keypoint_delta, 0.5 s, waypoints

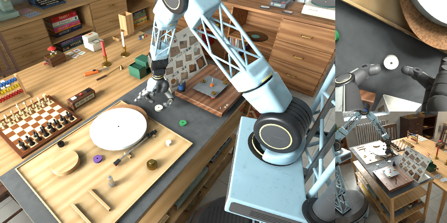R -59 848 1004, -2 100 1, -95 -2 33, 49, tips 0 -37 159, 30 125 157, 0 35 161, -30 125 157. Base. Camera 1709, -1 67 74, 100 1 0

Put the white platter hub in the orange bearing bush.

R500529502504499497496499500t500500500i500499500m500500500r500500500 B500500500
